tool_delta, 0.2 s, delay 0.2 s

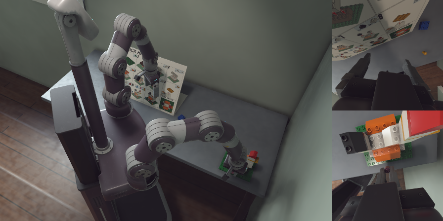R 320 1192 658, 10 98 19, 88 0 -48, 14. L -77 1081 1102, -1 100 -1, 47 -1 -88, 94. Base. Camera 1252, 0 75 66, 100 0 0

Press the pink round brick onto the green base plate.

R497500511500500498486 L500500500 B500500500
